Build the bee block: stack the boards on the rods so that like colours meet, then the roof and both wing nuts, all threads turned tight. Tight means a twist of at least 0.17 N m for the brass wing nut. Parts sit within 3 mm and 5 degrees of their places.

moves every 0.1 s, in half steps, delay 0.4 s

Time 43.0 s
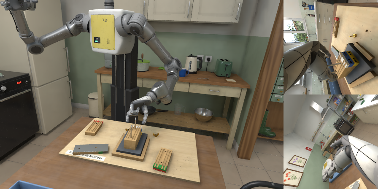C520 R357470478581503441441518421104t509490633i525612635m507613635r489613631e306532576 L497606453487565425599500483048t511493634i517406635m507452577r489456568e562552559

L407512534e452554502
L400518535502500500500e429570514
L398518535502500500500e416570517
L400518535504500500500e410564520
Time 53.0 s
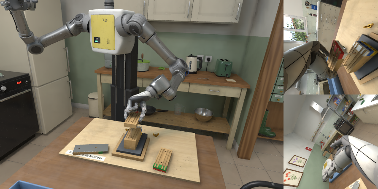C520 R357471478581503441441518421104t509490633i525612635m507613635r489613631e306532576 L495601439486571432598501481034t513483634i517415635m507451567r489453560e564555541

Lt502476495
Lt502476496
L500504502t502476496
L500514502t502476496
L500530502t503476495
L500546502t503475495
L502554504t503475495
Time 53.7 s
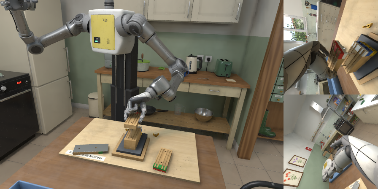C520 R357471478581503441441518421104t509490633i525612635m507613635r489613631e306532576 L495601439486571431598501481034t513483634i517415635m507451567r489453560e563555541

L502552504t503476495
L500538502t503476495
L500520502t503476495
L500508504t503476496
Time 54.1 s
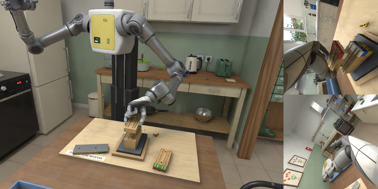C520 R357471478581503441441518421104t509490633i525612635m507613635r489613631e306532576 L495608439486571431598501481034t513483634i517415635m507451567r489453560e560558542

Lt503476496
Lt503476496
L502498502t503476495
Lt503475495
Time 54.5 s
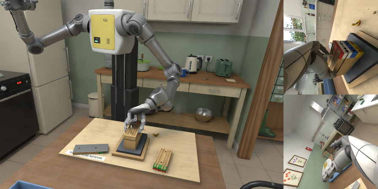C520 R357471478581503441441518421104t509490633i525612635m507613635r489613631e306532576 L495617439486571431598501481034t513483634i517415635m507451567r489453560e556562543

Lt501487499i501512499
Lt500501500i500501500
Li500499500
L500498502
Lt500500499i500499500
Lt500501500
hold
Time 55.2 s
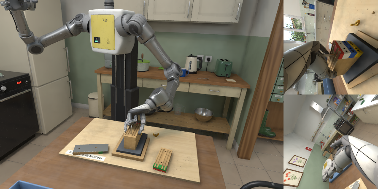C520 R357471478581503441441518421104t509490633i525612635m507613635r489613631e306532576 L495617439486571432598501481037t513486634i517414635m507451567r489453560e556562543

hold
L500486502t500502500i500497500
L500472502t499505500i500494500m500501505r500502504
L502452502t499506500i500493500m500502508r500503507
L502432500502502500500m500502508r500503507e531468485
L504420496508502499500m500501507r500501506e541456467
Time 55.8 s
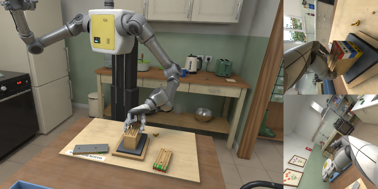C520 R357471478581503441441518421104t509490633i525612635m507613635r489613631e306532576 L494616439486571431598501481039t512487634i517412635m507451567r489453560e557562543

L513418493516504497500m500500505r500500504e549444450
L530436483522506496500r500500503e546442434
L545462472529506493500e535446423
L562494459535506491500m500500501
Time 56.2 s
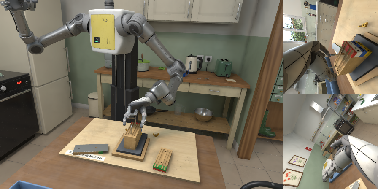C520 R357471478581503441441518421104t509490633i525612635m507613635r489613631e306532576 L495603438486573434598501480046t512492634i517406635m507453576r489456568e564554539

L577518451537508491500
L585532447537508491500
L587540447535508489500
L581546451535508487500
